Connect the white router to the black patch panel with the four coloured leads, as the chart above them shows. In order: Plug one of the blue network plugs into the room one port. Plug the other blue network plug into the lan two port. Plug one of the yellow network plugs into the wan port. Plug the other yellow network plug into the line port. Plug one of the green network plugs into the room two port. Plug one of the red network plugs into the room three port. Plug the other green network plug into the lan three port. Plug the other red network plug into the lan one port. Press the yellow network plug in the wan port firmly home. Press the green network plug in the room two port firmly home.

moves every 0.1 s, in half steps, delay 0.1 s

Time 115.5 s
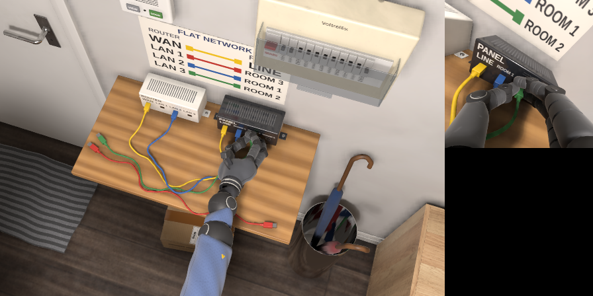C566 R514849409531533589589456486000t500490675i515499673m485517680e466784230

R498496497t500492501i500517505m500500499
Rt500491501i500517504m500501498
R498498497t500491501i500513503
R499496498t500493501i500512503m500501499
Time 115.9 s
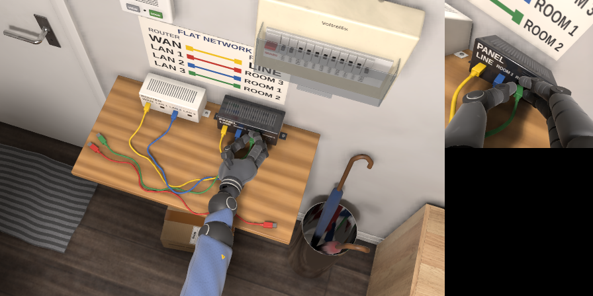C566 R514849408531533589588456486008t500483676i515511676m485518678e466784229

R495480491t500493501i500512503m500502500
R493464478t500494501i500513503e513478477
R495454458500504500500i500507501e511472459
R497450444500510500500t500501500i500499500e502476448
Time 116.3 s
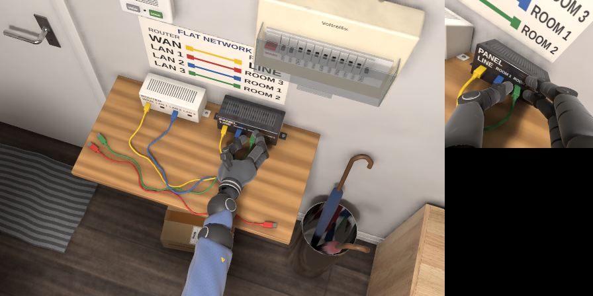C566 R514844405531533589588456486023t500476677i515523679m485519678e468782226

R496460442500520503500t500503499i500496499
R497470447499530506500
R498478448499536508500t500502500
R499482450499538508500e456538479
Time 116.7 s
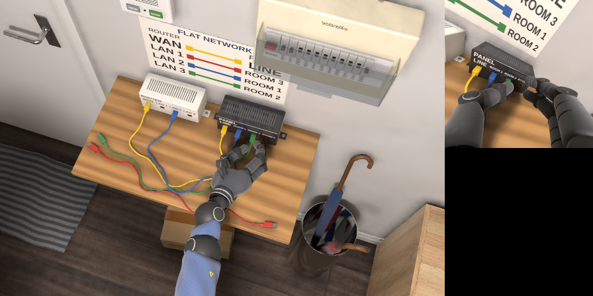C566 R514836393545535582586458471019t500478676i515521678m485519678e465781215

R500488447499538506500i500499500e456538486
R502490448499538506500e455542491
R502492448498538507500e454546500
R502494448498538507500e458544507
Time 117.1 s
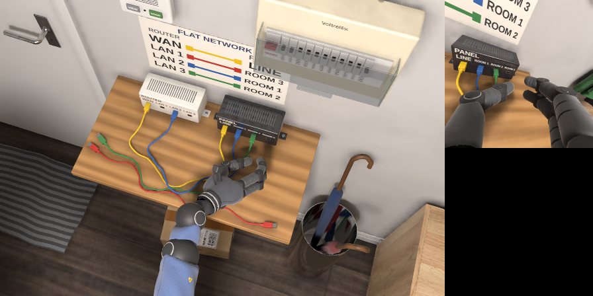C566 R515834381563540567577463449018t500479677i515520678m485520678e455788211

R502496448499538506500e461542515
R504500449499538506500e467538523
R504504449498538507500e474534532
R505506451498538507500e485530542
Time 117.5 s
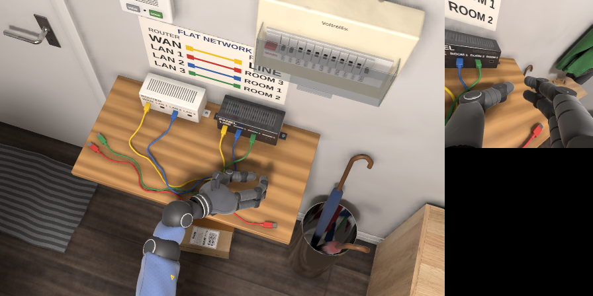C566 R516834369576544548563466430018t500479677i515519678m485520678e447796212

R505510451498540507500e496526551
R508512451498540507500e505520562
R508516451498540507500
R507520454496538505500e489534584
